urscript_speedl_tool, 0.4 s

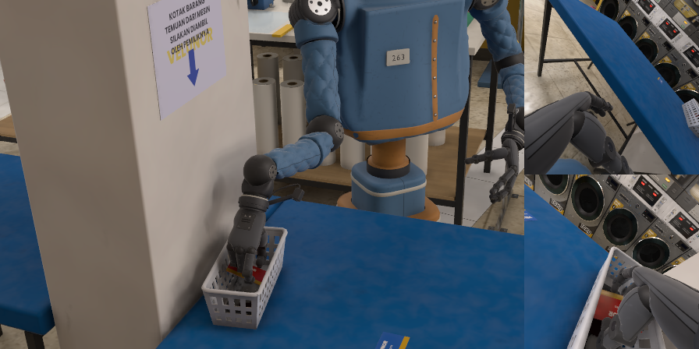R -69 906 1404, 0 100 -1, -39 -1 -92, 30, tips 19 15 108, 27 78 109, 6 45 65, -13 42 58. L 526 919 1840, -91 34 -24, -37 -42 83, 96, tips 17 13 122, 29 -106 124, 6 -107 125, -18 -107 121. Camera 960, -2 43 90, 100 6 0

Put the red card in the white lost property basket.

speedl(in_tool([-0.001, -0.001, 0.075, 0.00, 0.00, 0.00]), a=5) # right
rq_move(218) # right
set_thumb([0.000, 0.000, 0.000]) # right
set_index([0.000, 0.000, 0.000]) # right
set_middle([0.000, 0.000, 0.000]) # right
set_ring([0.000, 0.000, 0.000]) # right
speedl(in_tool([0.000, 0.000, 0.000, 0.00, 0.00, 0.00]), a=5) # left
rq_move(0) # left
set_thumb([0.000, 0.000, 0.000]) # left
set_index([0.000, 0.000, 0.000]) # left
set_middle([0.000, 0.000, 0.000]) # left
set_ring([0.000, 0.000, 0.000]) # left
